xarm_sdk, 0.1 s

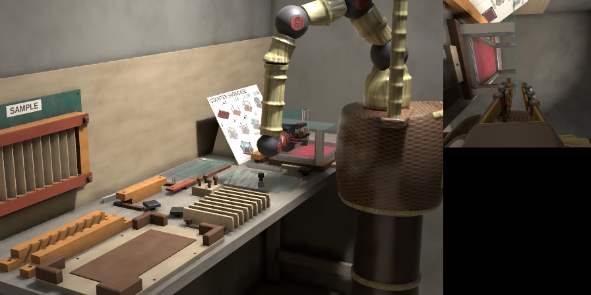R 340 -1 1029, -10 -99 0, 0 0 100, 22. Base. Camera -363 2242 1556, 41 -88 -25, -91 -42 -1
arm.set_servo_cartesian([340.4, -0.8, 1029.5, 90.0, 0.1, -6.0])
arm.set_gripper_position(140)
base.move(0.0, 0.0, 0.0)

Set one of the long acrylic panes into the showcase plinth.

arm.set_servo_cartesian([337.4, -22.7, 1030.1, 89.9, -0.2, -5.8])
